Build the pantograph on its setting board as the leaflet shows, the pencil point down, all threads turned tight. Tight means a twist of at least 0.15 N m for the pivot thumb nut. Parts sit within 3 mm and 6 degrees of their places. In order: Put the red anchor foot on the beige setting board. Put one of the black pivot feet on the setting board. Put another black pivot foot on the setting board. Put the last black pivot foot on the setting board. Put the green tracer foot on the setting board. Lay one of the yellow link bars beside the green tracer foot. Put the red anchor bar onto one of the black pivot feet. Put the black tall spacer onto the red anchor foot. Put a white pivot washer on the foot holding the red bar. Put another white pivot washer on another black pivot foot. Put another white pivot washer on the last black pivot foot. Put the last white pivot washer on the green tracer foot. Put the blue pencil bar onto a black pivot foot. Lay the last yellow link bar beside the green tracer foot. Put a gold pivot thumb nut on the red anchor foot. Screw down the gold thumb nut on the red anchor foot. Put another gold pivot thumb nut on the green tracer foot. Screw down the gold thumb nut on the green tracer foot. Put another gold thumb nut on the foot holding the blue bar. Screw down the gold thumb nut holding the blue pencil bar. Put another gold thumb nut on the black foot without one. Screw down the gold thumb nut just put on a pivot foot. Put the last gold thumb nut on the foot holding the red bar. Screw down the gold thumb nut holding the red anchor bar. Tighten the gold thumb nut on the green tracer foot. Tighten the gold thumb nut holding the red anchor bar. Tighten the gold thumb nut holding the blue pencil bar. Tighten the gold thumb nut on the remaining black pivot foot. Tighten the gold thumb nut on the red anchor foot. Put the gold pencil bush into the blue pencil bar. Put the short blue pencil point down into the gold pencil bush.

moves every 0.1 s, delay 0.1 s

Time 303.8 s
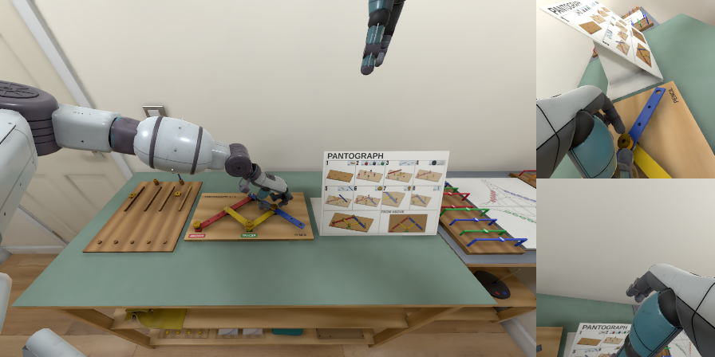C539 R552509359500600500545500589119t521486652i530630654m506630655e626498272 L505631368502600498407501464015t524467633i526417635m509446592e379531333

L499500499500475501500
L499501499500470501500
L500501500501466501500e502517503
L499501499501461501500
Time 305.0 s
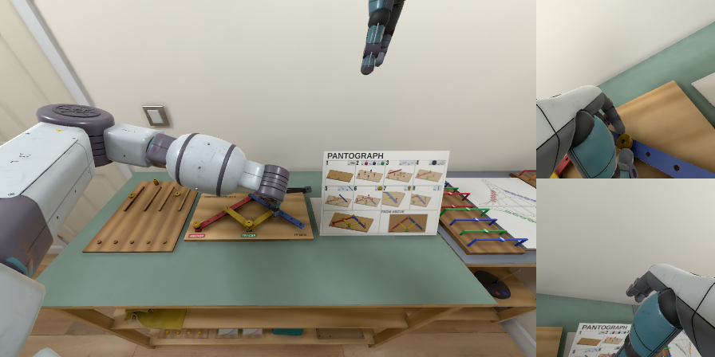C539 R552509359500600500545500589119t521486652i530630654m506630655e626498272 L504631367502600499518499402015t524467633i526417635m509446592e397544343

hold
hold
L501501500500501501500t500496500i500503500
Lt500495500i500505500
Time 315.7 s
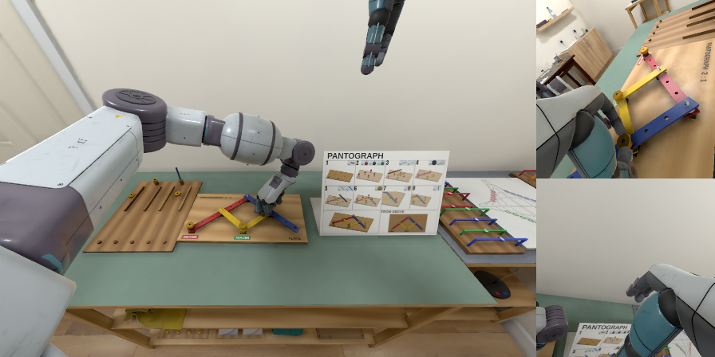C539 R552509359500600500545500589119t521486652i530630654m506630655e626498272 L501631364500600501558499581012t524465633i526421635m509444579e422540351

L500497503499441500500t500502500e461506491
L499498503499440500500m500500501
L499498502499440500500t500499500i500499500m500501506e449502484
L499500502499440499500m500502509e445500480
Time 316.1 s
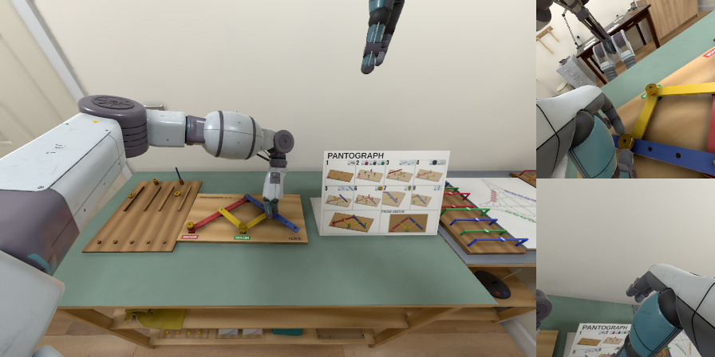C539 R552509359500600500545500589119t521486652i530630654m506630655e626498272 L501630365498600500483500598016t524468633i526417635m509444579e406542346

L499499502500440499500m500502509
L498500502500441499500m500500507e443494473
L497501501500445499500m500499505
L497502501501450498500e460486477
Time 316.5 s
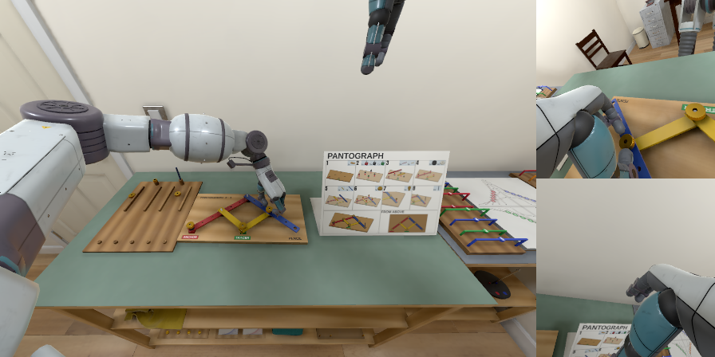C539 R552509359500600500545500589119t521486652i530630654m506630655e626498272 L501630366499600498417500555015t524467633i526417635m509446590e386539338

L498502500501457499500m500500502
L499501499501465499500
L500500499501479498500
L500500499
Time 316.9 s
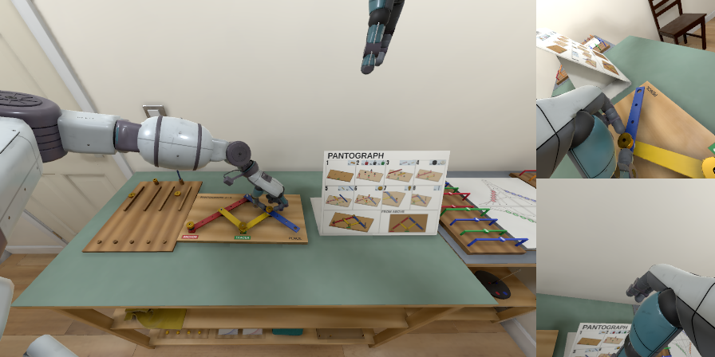C539 R552509359500600500545500589119t521486652i530630654m506630655e626498272 L500630366500600498400500503015t524467633i526417635m509446592e377533332

hold
L500500501500500500500
hold
hold
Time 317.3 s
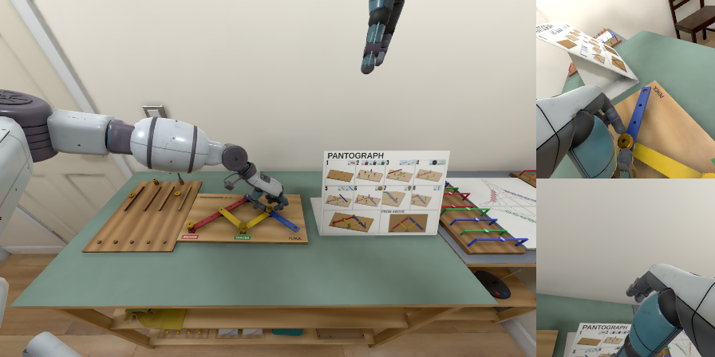C539 R552509359500600500545500589119t521486652i530630654m506630655e626498272 L500631366501600498400501500015t524467633i526417635m509446592e377533332

Lt500497500i500504500
L500500500500501500500t500495500i500505500
Li500505500
L500501500500502500500i501505500
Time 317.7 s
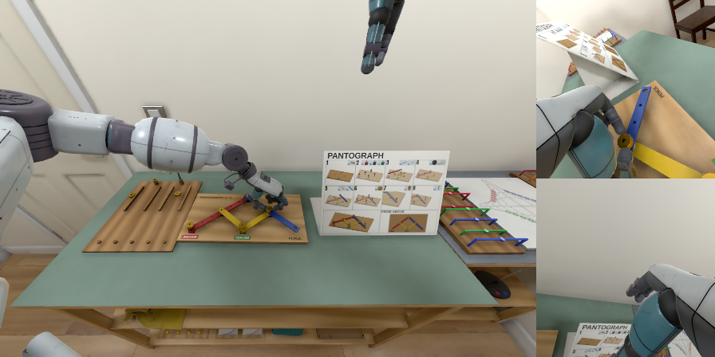C539 R552509359500600500545500589119t521486652i530630654m506630655e626498272 L500631366501600498400501501010t524464633i526421636m509446592e377534332

L500501499500502500500t500503500i500501499
L500501499500505500500t501500499i501503498m500500499
L500502499500515500500t501497498i501505497m500500496e507505505
L501502500501527501500t501494498i501506498
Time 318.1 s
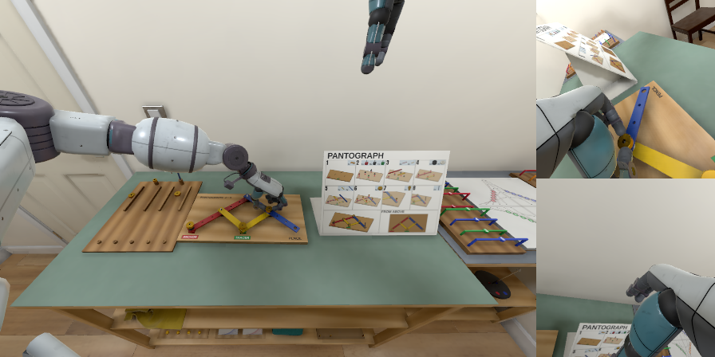C539 R552509359500600500545500589119t521486652i530630654m506630655e626498272 L500631365501600498400501506010t524464633i526422635m509446592e378535333

L502502500501538501500m500500496
L503504499501546501500t500494498i501506498m500500496e533516520
L502503499501552500500i501506498m500500496e542512523
L502503498501557501500m500500496
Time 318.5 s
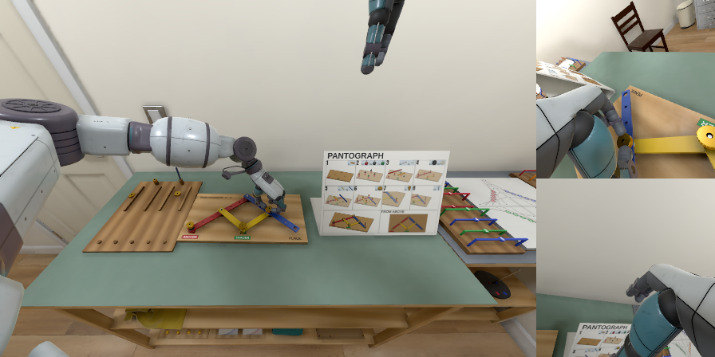C539 R552509359500600500545500589119t521486652i530630654m506630655e626498272 L501631365500600501418500557008t524463632i526423634m509446586e389540340

L502502498501559501500m500500496e554504524
L501503498501559502500
L500502499501559502500m500500496e555496519
L500502499501559503500e551494515
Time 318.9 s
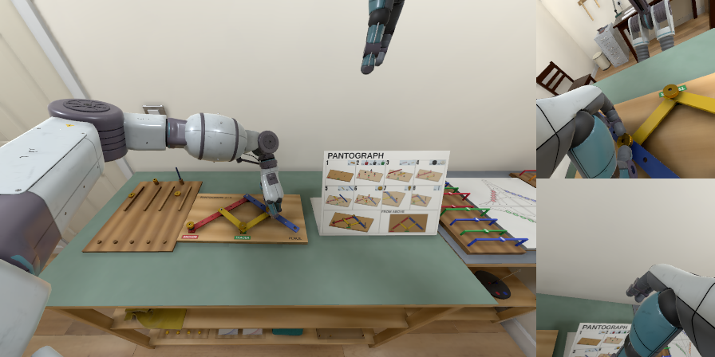C539 R552509359500600500545500589119t521486652i530630654m506630655e626498272 L501631364502600502483498599008t524463632i527423634m509446582e409542348

L499502499501559502500e547490512
L499502499501557502500m500498498
L499502499501549502500e530490506
L499502500501538502500
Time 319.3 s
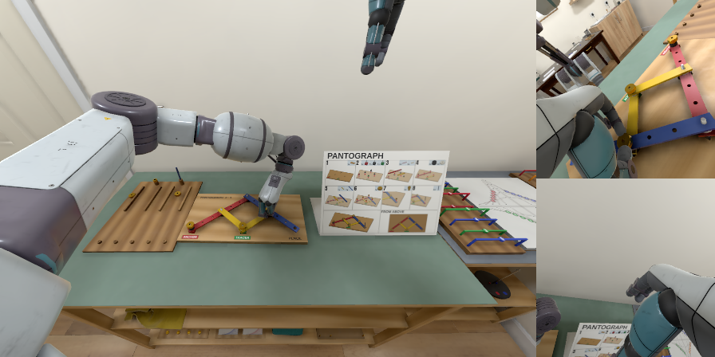C539 R552509359500600500545500589119t521486652i530630654m506630655e626498273 L501632364503600501558497581008t524463632i526423635m509445579e423539351

L499502501501522502500
hold
L500502501
hold
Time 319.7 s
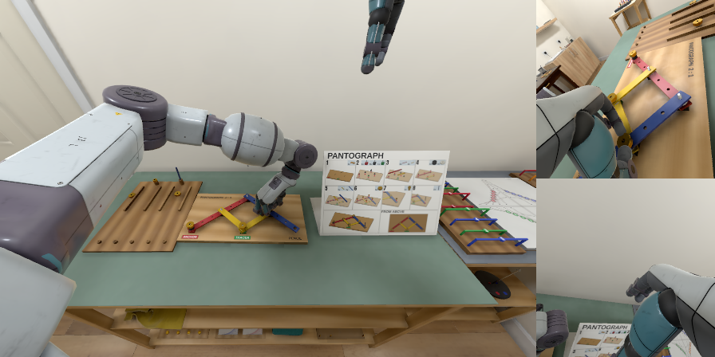C539 R552509359500600500545500589119t521486652i530630654m506630655e626498272 L501632363502600501578498563009t524463632i526423635m509444578e426537352

hold
L500502501501499500500t500497499i500503499
Lt501500500i500501500
Lt500501500i500499500
hold
L500501501t500502500i500499500
L499498501501499500500i500499500
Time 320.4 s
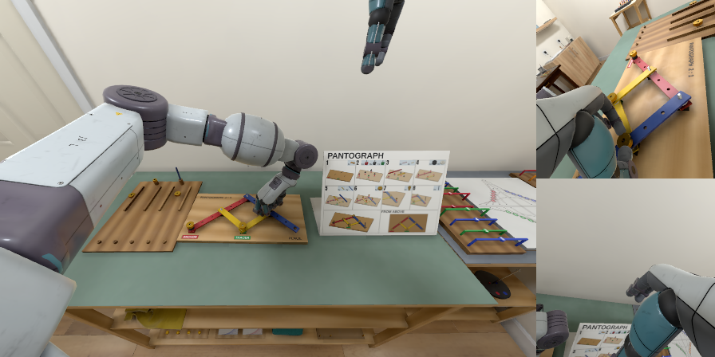C539 R552509359500600500545500589119t521486652i530630654m506630655e626498272 L501632363501600501578498563011t524464632i526422635m509444578e426537352

L497487501501498500500t500506502i499495500m500500501
L494476502500494500500t500506501i499491500m500501506
L483473506500483500500t500504500i499493500m500501507e477487495
L471479509500471500500t500501500m500500507e462491491
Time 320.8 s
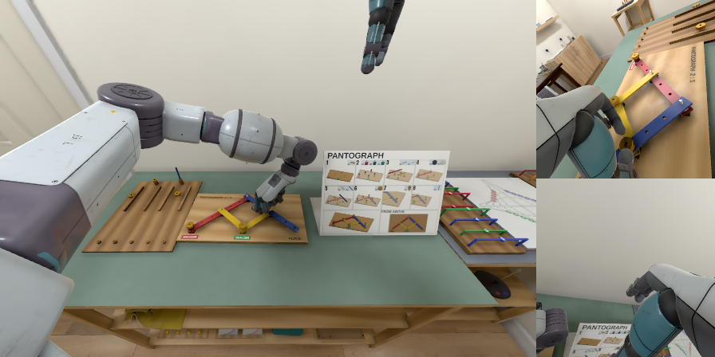C539 R552509359500600500545500589119t521486652i530630654m506630655e626498272 L499625364501600502574498567020t524470633i525415635m509445582e421534351

L462488512500463499500m500500507e450498487
L459495512499460499500m500500507e446504484
L459499513499459499500m500501506e447506482
L459500513499459499500e446503478
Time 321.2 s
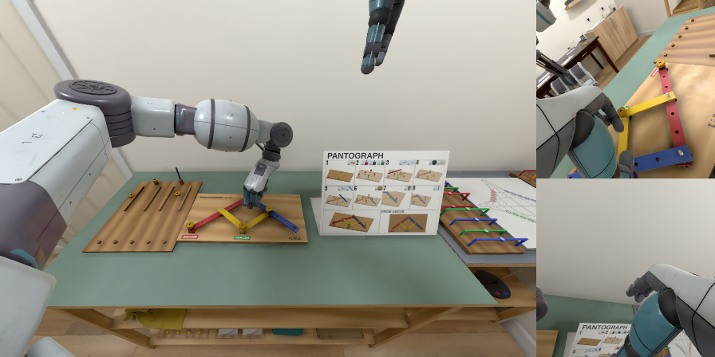C539 R552509359500600500545500589119t521486652i530630654m506630655e626498272 L485621368501600503532497595021t524470633i525413635m509445591e401534345

L460499512499459498500e446503475
L460499512499459498500e445504471
L459501512499459499500e447506469
L459500513500459499500e448505466
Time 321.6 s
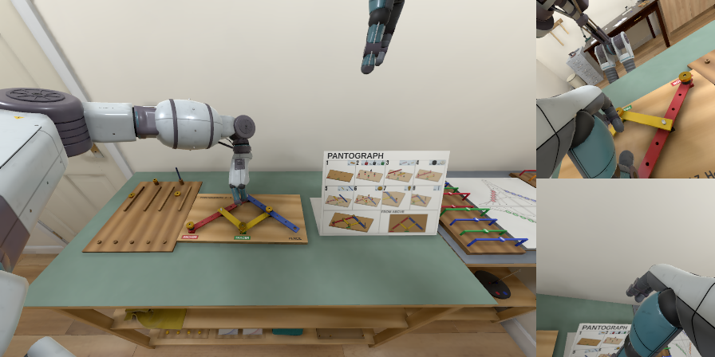C539 R552509359500600500545500589119t521486652i530630654m506630655e626498272 L468621373501600502475498597020t524470633i525413635m509446593e380536334

L459501512500459499500e450505464
L460500512500460499500e452504461
L460500511500460499500e454504458
L460499512500459498500e456503456
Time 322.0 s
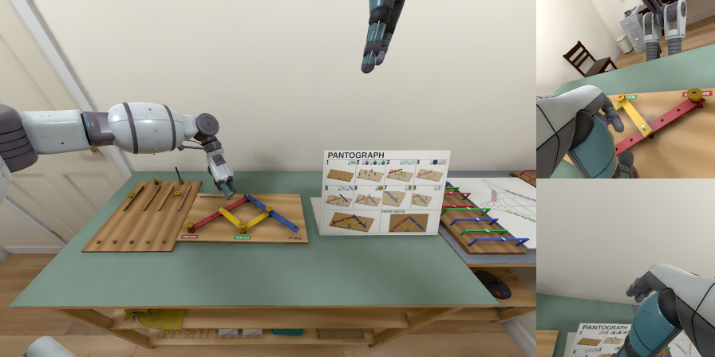C539 R552509359500600500545500589119t521486652i530630654m506630655e626497272 L452621378500600502427499569020t524470633i525413635m509446593e361537319

L459502511500459498500e459505455
L459502512500459499500e463506456
L460499513500460499500
L460501512500459499500
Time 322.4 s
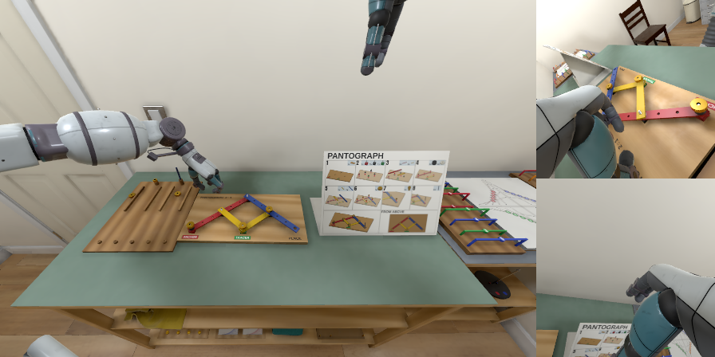C539 R552509359500600500545500589119t521486652i530630654m506630655e626498272 L436621383501600502402501518020t524470633i525413635m509446593e346539302

L460501512500459499500
L459501512500459499500
L459501511500460500500
L460501512501460500500
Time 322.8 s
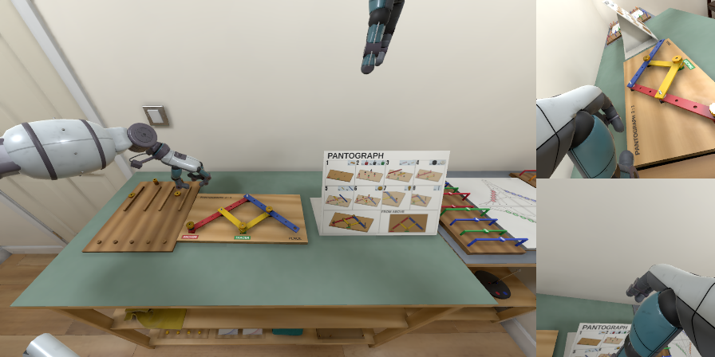C539 R552509359500600500545500589119t521486652i530630654m506630655e626498272 L419621388502600501408502462020t524470633i525413635m509446593e337542285

L462502512501461500500
L463505511501462500500
L465513511500464500500
L468520510500467501500
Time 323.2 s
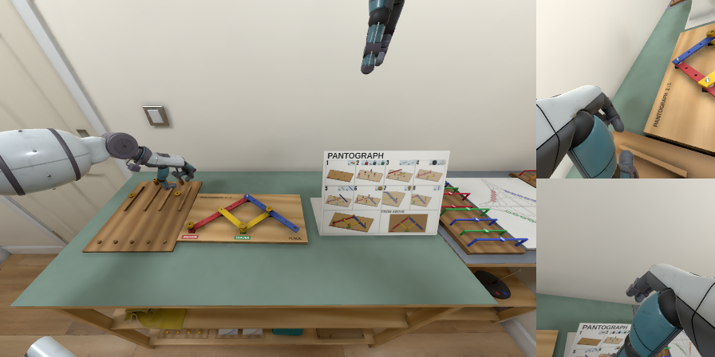C539 R552509359500600500545500589119t521486652i530630654m506630655e626498272 L404622392502600501440502420020t524470633i525413635m509446593e332543275

L478527508500477501500e500503497
L488528504501487501500e502504501
L496519502
hold
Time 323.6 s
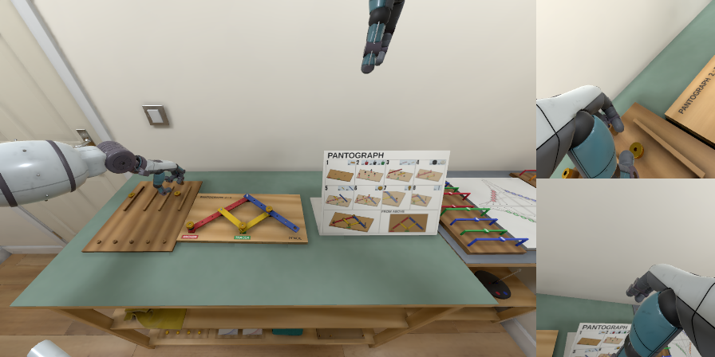C539 R552509359500600500545500589119t521486652i530630654m506630655e626498272 L396632394502600502465502406020t524470633i525413635m509446593e332544274

hold
L500501499500500501500
hold
hold
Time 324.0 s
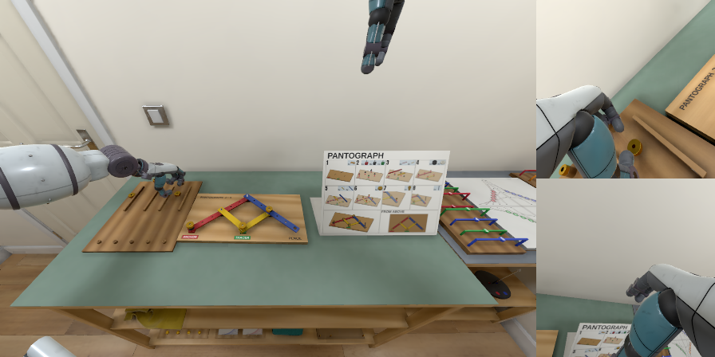C539 R552509359500600500545500589119t521486652i530630654m506630655e626498272 L396632394501600502465502406020t524470633i525413635m509446593e332544275

L503509498500500502500
L505516495500500503500t500497499i500502499m500500499
L505519495t500499500i500501500m499500500
L502514498t500499500
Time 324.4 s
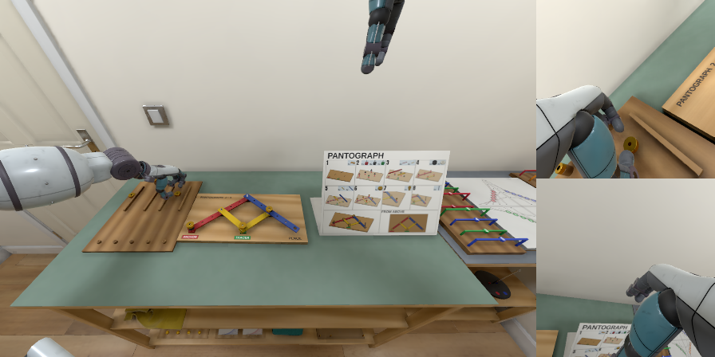C539 R552509359500600500545500589119t521486652i530630654m506630655e626498272 L397636393499600502465502406019t524469633i525414634m509446592e333544276

L500509500500500501500t500497499i500503499m500500498
Lt500494498i501506498m501500496
hold
Lt500502501i500498501m500500502
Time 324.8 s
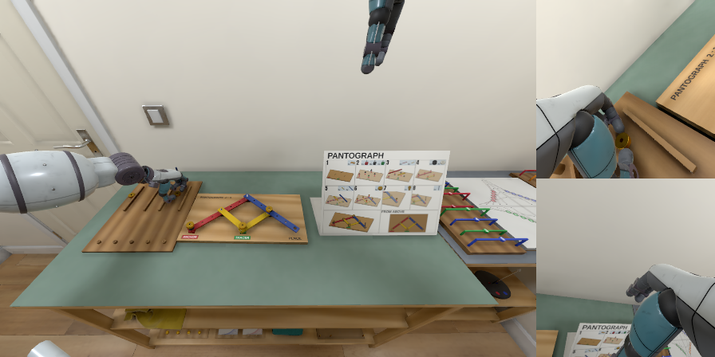C539 R552509359500600500545500589119t521486652i530630654m506630655e626498272 L397640393498600502465501406013t524465632i526418633m509446590e333544277

Li499496502
Lt500503502i500499502
Lt500497501i500504501
hold
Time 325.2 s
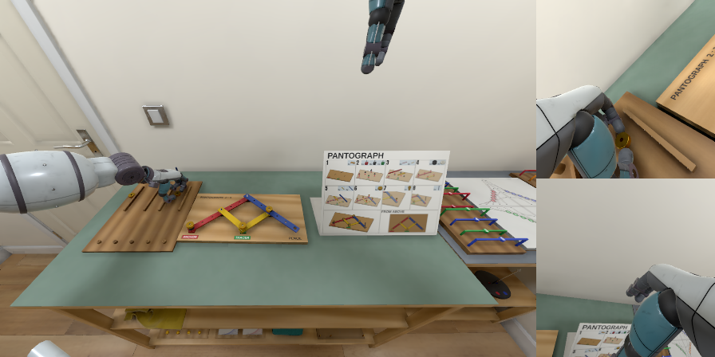C539 R552509359500600500545500589119t521486652i530630654m506630655e626498272 L397639393498600502465501406016t524467633i526417635m509446592e333544277

Lt500495500i501505500
Li501505501
Lt500500499
Lt500501499i500501499
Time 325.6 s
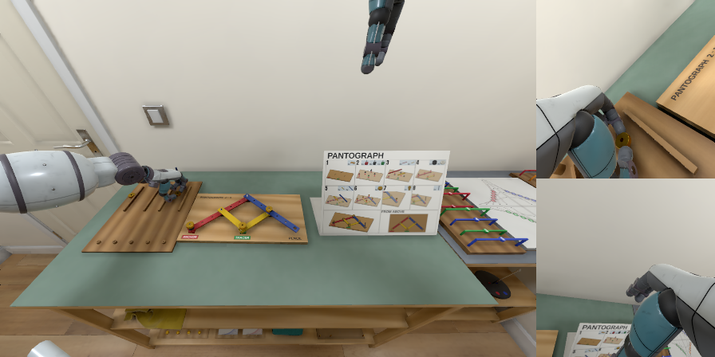C539 R552509359500600500545500589119t521486652i530630654m506630655e626498272 L397639393498600502465501406009t524463634i527422636m509446592e333544277

Lt500498498i500503498m500500497
Lt501495498i501505497m500501496
hold
Lt501493498i501506498m500500496
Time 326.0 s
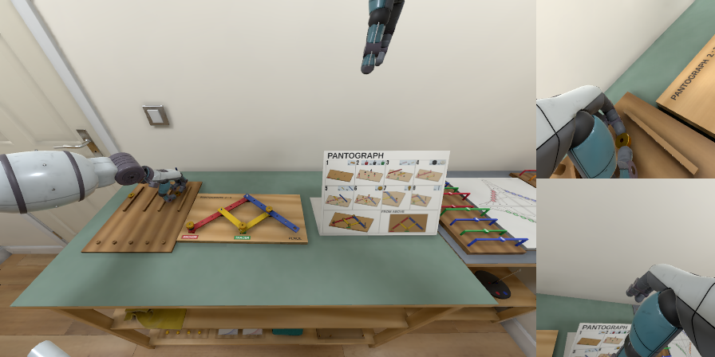C539 R552509359500600500545500589119t521486652i530630654m506630655e626498272 L397639393498600502465501406009t524463632i527423634m509446589e333544277

Lm500500496
Lm500500496
Lm500500496
L500500500i501506498m500500496
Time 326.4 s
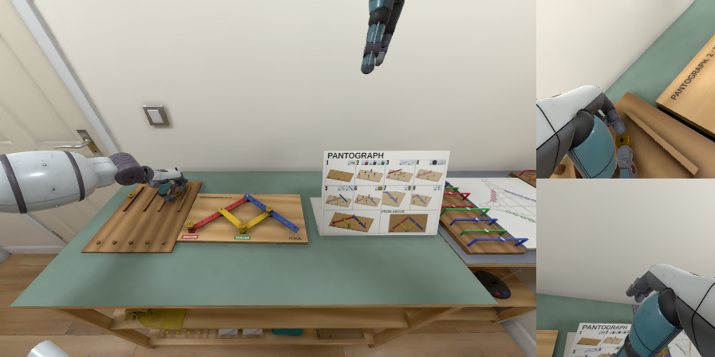C539 R552509359500600500545500589119t521486652i530630654m506630655e626498272 L397639393498600502465501406008t525463633i527423635m509446585e333544277

hold
L501492500m500499497
L501479500
L510465499500503500500
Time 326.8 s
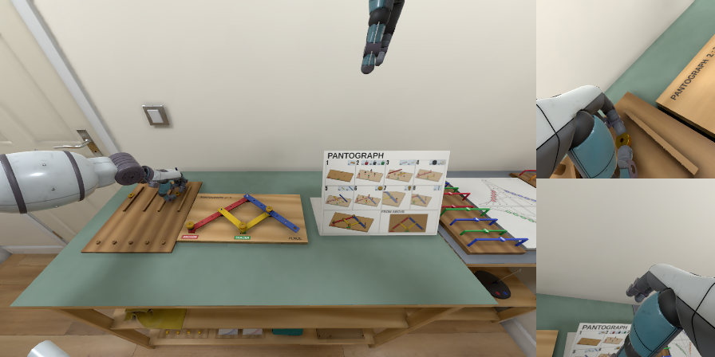C539 R552509359500600500545500589119t521486652i530630654m506630655e626498272 L397638393498600502465501406008t525463633i527423635m509445581e333544276

L524456498500508500500m500499498
L542459497499513500500
L556469496499518500500
L566483496499521500500
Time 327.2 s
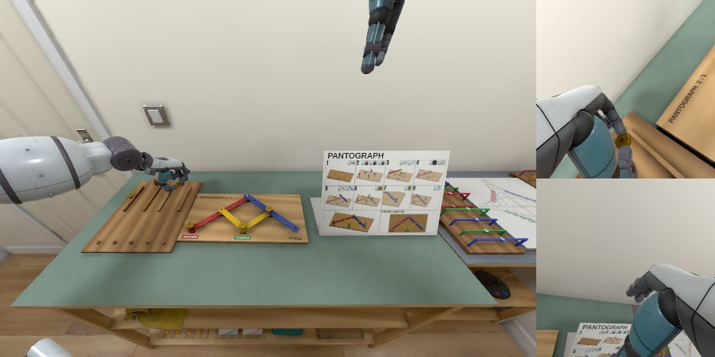C539 R552509359500600500545500589119t521486652i530630654m506630655e626498273 L409622392498600502454501411009t524463633i527423635m509444578e334543279

L571493496499523500500
L572498496499523500500e522492545
L572500495499523500500e526491546
L572499496500523500500e530488548
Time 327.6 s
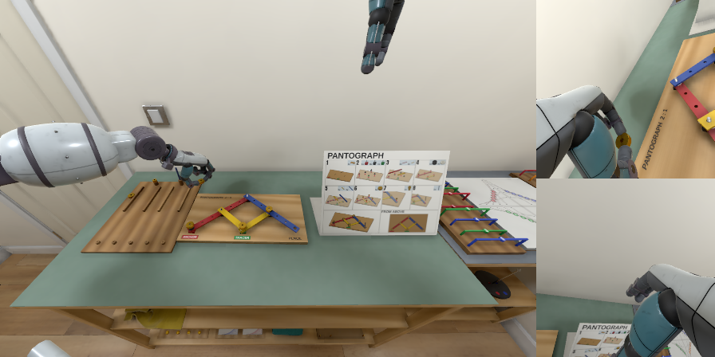C539 R552509359500600500545500589119t521486652i530630654m506630655e626498272 L437619391498600502429500430009t525463633i527423635m509444578e342540296

L572502495500523500500
L569505496500522500500
L565511495499520500500
L552517496499516499500
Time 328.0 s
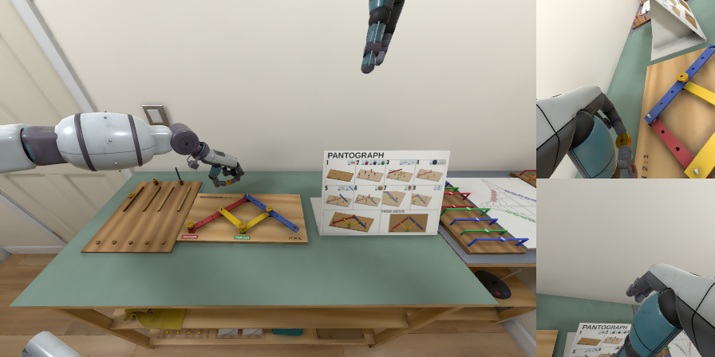C539 R552509359500600500545500589119t521486652i530630654m506630655e626498272 L465620389498600503411499455009t525463633i527423635m509444578e356537314

L532522498500510499500
L513519499500504499500e513503512
L502510500
L499501500
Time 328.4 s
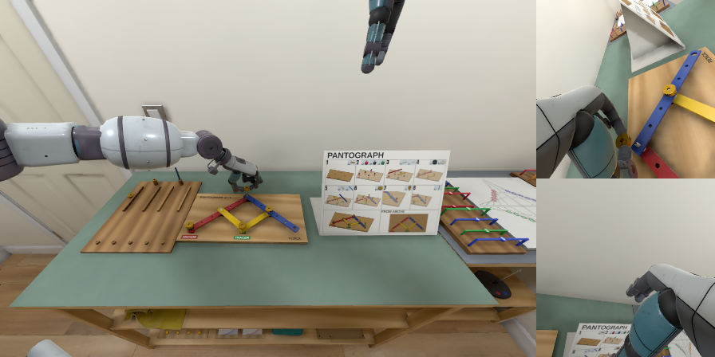C540 R552509359500600500545500589119t521486652i530630654m506630655e626498272 L477628388498600502406499466009t525463633i527423635m509444578e363539321

hold
hold
L500501495501501498500
L500502490502501496500
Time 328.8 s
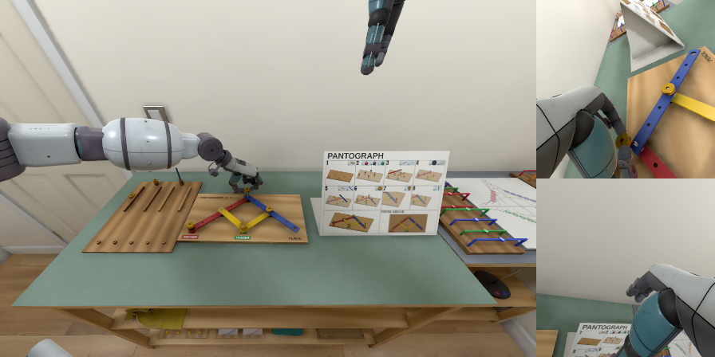C539 R552509359500600500545500589119t521486652i530630654m506630655e626498272 L477628388499600502406500466009t524463633i527423635m509444578e363539321

L500504490
L500504495502500498500
L501505498
L500506500500500500500
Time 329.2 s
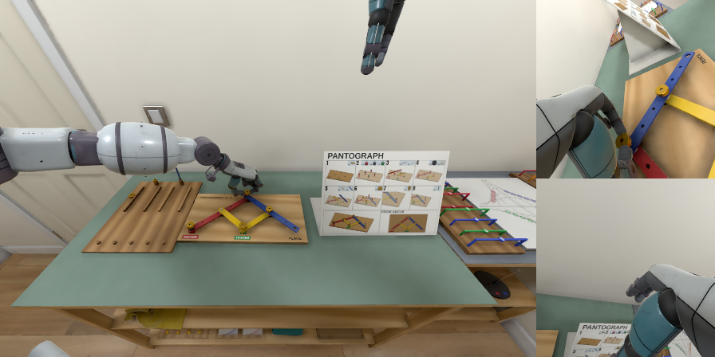C539 R552509359500600500545500589119t521486652i530630654m506630655e626498272 L477629386503600505406504467009t525463633i527423635m509444578e361541319

hold
hold
hold
hold
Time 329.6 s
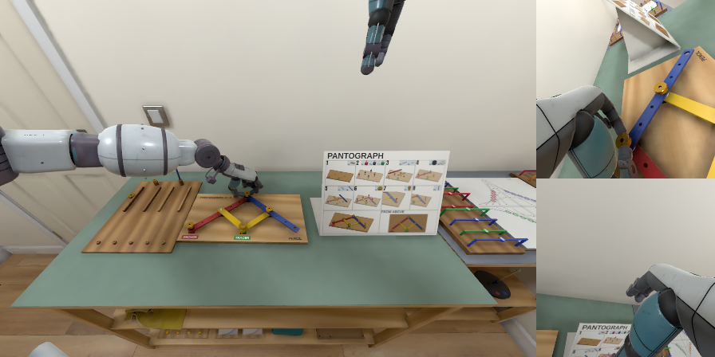C539 R552509359500600500545500589119t521486652i530630654m506630655e626498272 L477631385502600505406504467009t525463633i527423635m509444578e361541319

hold
L501502500
L501503500500501500500
L501503500500509500500
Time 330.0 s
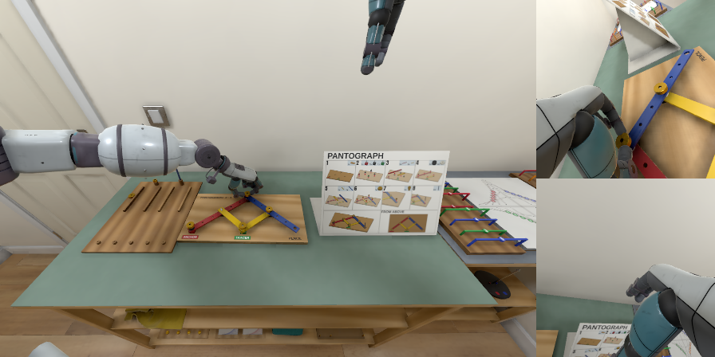C539 R552509359500600500545500589119t521486652i530630654m506630655e626498272 L477631385502600505406504467009t524463633i527423635m509444578e361541319

L501501500500519501500
L501501500500527501500
L502502500500532500500e517508515
L502502500500537500500
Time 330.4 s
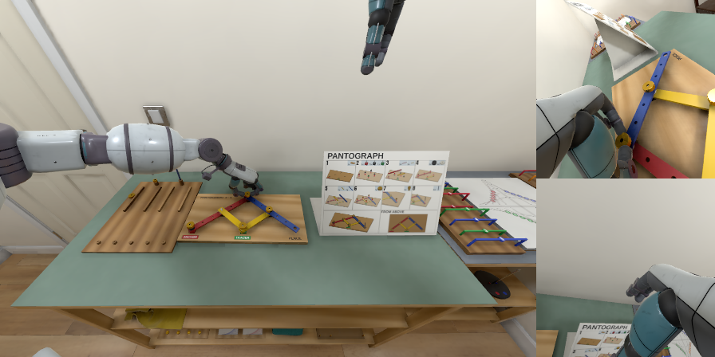C539 R552509359500600500545500589119t521486652i530630654m506630655e626498272 L477632385503600504400503499008t525462633i527423635m509444578e365544323

L503501500500542501500
L502502500500547502500e538509529
L502502500500551502500
L502502499500553502500e549504532
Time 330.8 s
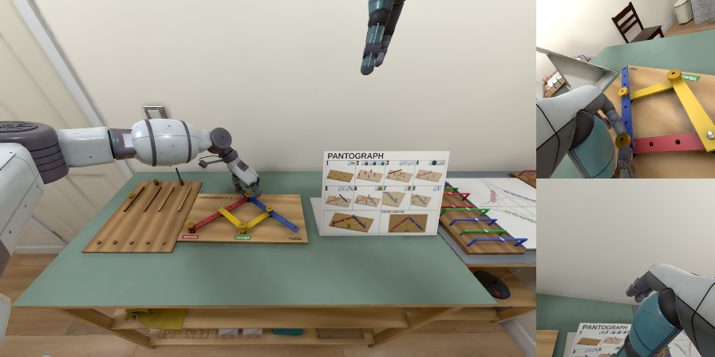C539 R552509359500600500545500589119t521486652i530630654m506630655e626498272 L478632385504600503418502558008t525462633i527423635m509444578e377547332

L502502498500554503500
L502501498500554503500t501495499e550498527
L501502498501554504500
L500501499501554504500e545494520
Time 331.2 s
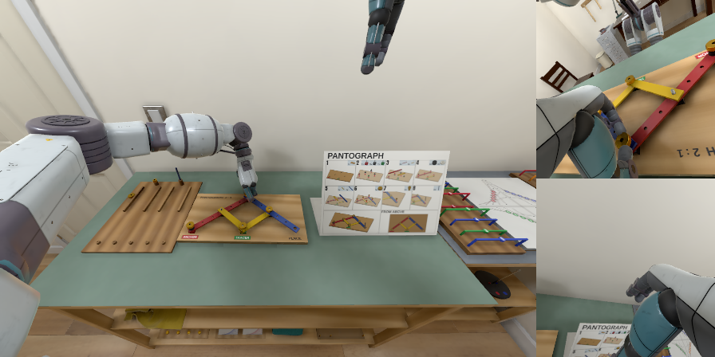C539 R552509359500600500545500589119t521486652i530630654m506630655e626498272 L478632384505600501479500598009t525463633i527424634m509444578e395547342

L500501499501553504500
L500501499501553504500e535490513
L499502498501552503500
L499501499501544503500e518489506
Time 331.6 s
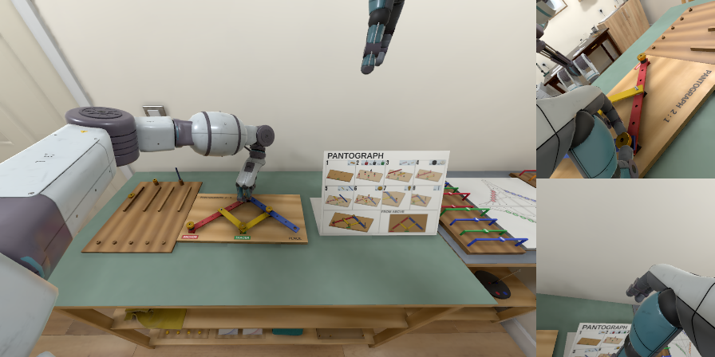C539 R552509359500600500545500589119t521486652i530630654m506630655e626498272 L478632383503600500549499587009t526463633i527424634m509444578e408545347

L499501499501534503500
L499501500502519502500
L499502501501508501500
L499502501501501501500
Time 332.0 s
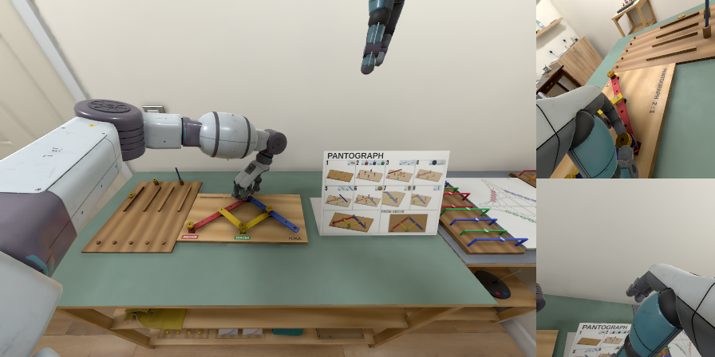C539 R552509359500600500545500589119t521486652i530630654m506630655e626498272 L478632383501600500574499568009t526463633i527424634m509444578e410543348

hold
hold
Lt500497499i501503499
L500501501501499500500t500500501i500501500
Lt500501500i500499500
